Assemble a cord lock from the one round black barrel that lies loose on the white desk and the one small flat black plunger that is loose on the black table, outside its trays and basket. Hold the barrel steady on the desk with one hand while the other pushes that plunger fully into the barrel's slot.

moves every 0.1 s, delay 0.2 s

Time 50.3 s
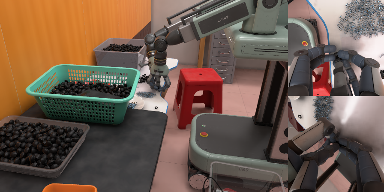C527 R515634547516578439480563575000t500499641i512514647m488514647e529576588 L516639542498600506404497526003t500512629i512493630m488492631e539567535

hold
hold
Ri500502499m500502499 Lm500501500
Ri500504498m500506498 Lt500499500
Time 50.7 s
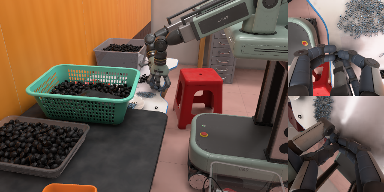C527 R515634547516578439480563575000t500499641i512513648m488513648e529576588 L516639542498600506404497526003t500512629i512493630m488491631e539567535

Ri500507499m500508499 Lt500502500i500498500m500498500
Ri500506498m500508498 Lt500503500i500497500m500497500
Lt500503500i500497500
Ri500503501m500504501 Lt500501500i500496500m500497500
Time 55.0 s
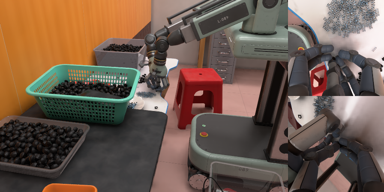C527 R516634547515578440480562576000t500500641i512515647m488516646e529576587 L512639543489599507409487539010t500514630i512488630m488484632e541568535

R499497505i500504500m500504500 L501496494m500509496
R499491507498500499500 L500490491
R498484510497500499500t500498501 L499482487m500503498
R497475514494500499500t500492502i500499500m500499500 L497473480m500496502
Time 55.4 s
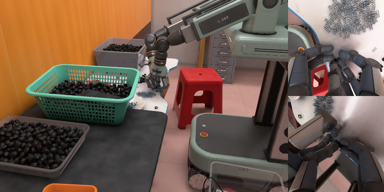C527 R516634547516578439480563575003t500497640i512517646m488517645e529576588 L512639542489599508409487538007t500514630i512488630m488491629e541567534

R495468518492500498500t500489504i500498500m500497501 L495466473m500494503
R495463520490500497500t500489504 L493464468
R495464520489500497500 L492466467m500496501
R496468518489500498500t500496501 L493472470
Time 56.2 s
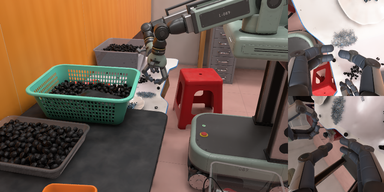C527 R513616557518566427483575564016t500484645i512517646m488516646e525567603 L509621526489599508408487538009t500514630i512488630m488488630e539553521

hold
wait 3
R500500499
hold
hold
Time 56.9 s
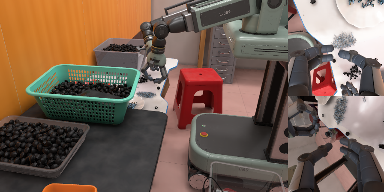C527 R513613559520563425483578561016t500483645i512517646m488516646e525567605 L508619523489599507408487538009t500514630i512488630m488487630e539552519

hold
hold
hold
hold
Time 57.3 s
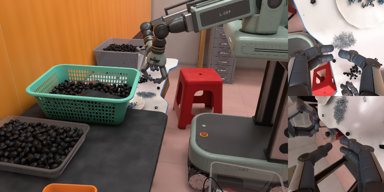C527 R513614558520563425483578561016t500483645i512517646m488516646e525567605 L508619523489599507408487538009t500514630i512488630m488487630e539552519

hold
hold
hold
hold
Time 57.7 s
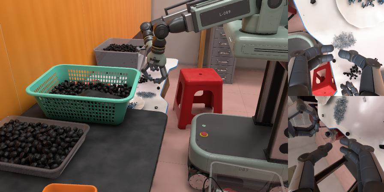C527 R513614558520563425483578561016t500483645i512517646m488516646e525567605 L508619523489599507408487538009t500514630i512488630m488487630e539552519

done
